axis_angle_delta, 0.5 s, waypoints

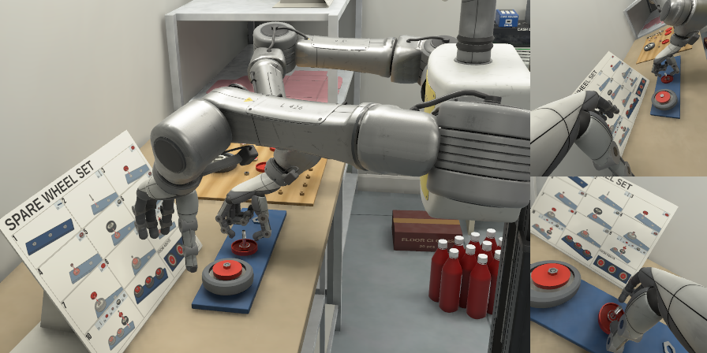R 491 94 47, 6 17 -98, 100 -2 5, 22, tips 15 24 123, 18 77 124, 7 47 79, -11 43 70. L 501 444 231, 0 0 -100, -71 70 0, 104, tips 9 10 133, 25 -112 135, 6 -113 135, -11 -113 131. Base. Camera 186 1227 708, 20 -89 -41, -98 -20 -4

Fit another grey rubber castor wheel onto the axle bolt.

right position: 3.5 -8.8 4.6; rotation: -0.38 0.03 0.92 0.8; gripper: 2.5; thumb: 0.0 -0.3 0.0; index: 0.0 0.3 0.0; middle: 0.0 0.0 0.1; ring: 0.0 0.0 0.0
left position: 0.0 0.0 0.0; rotation: 0.98 -0.18 0.03 0.1
base: 0.0 0.0 0.0
